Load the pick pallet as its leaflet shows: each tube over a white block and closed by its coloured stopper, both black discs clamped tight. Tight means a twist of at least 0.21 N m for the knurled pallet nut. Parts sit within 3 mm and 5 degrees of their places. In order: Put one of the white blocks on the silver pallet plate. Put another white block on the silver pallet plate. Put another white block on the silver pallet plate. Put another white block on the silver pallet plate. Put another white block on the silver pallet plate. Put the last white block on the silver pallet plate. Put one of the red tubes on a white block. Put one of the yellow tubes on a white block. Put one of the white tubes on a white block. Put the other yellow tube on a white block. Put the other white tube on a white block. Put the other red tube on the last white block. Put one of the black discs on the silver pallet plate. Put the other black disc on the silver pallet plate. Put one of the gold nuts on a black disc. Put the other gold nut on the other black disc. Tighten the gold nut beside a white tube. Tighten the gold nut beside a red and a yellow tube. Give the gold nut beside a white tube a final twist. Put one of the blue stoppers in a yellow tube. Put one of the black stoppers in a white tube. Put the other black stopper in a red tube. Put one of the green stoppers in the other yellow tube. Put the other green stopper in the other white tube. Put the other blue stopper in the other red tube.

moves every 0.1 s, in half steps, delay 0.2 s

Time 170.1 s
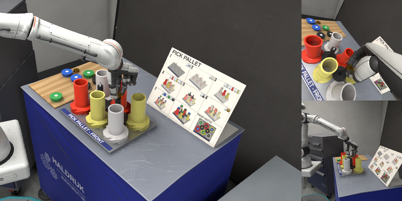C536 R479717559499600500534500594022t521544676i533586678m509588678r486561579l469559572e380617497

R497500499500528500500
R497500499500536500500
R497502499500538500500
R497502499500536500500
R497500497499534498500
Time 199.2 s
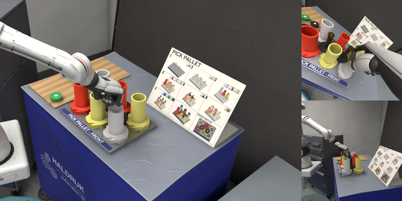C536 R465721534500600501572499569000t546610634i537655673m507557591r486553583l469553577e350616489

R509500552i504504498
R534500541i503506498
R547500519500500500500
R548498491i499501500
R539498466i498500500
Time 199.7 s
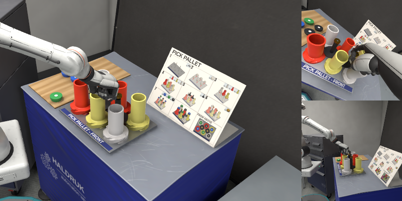C536 R464721545500600501571500570000t546610634i543656672m507557591r486553583l469553577e354616488

R518500451i497499500
R493500447i496496501
R468500459i497493503
R449500478
R446500505i502493503
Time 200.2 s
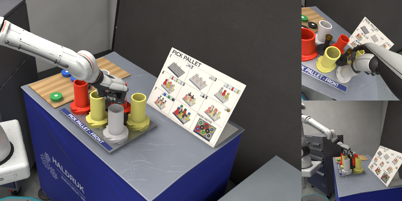C536 R471721537500600501571499570000t546610634i540662670m507557591r486553583l469553577e358615490

R456500531i503495502
R478502549i504499500
R508500550i503501499
R534500539
R549500518i502504498
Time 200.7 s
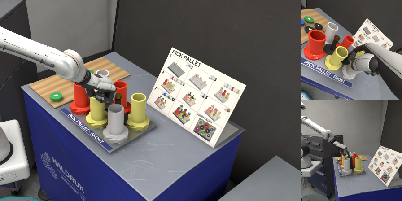C536 R461721540501600501572499569000t546610634i539650675m507557591r486553583l469553577e349616487

R549500488i500504499
R543498465i498503499
R518498451i497501500
R493500445i495498502
R467500457i497497502
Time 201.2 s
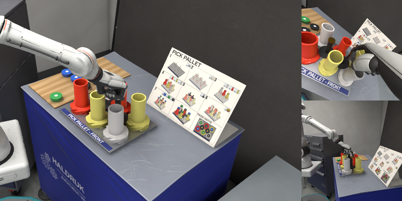C536 R472721542500600501571500571000t546610634i544660670m507557591r486553583l469553577e360615490

R449500476i499493503
R446500505i502492503
R456500531i503493502
R478504549i504498501
R506500551i504501500
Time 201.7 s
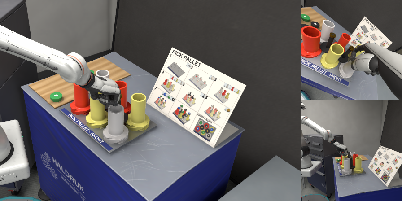C536 R464720535501600502573498569000t546610634i534655673m507557591r486553583l469553577e350616488

R534500539i505504499
R549500518i503504499
R549500488i500504498
R543498465i499504498
R519498448i498501499
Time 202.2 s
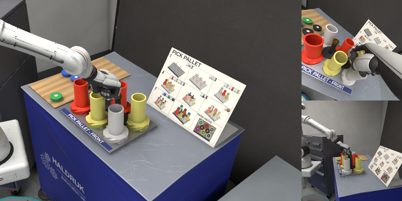C536 R466721546500600500571500570000t546610634i544651674m507557591r486553583l469553577e357616489

R494500443i496497501
R467500457i496496502
R449500476
R447500507i501494503
R456500531i503493503
